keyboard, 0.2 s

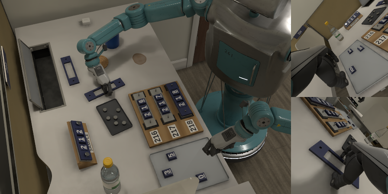R -184 1227 1002, 1 100 0, 52 0 -85, 36, tips 15 12 111, 16 82 112, 6 44 74. L 256 1069 592, 0 100 0, 95 0 33, 22, tips 16 -21 107, 16 -73 108, 7 -44 74. Base. Camera 1228, 0 79 62, 100 0 0

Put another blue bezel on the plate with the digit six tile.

R> f1 x4 thumb 1 5 -4 index 0 -5 -4
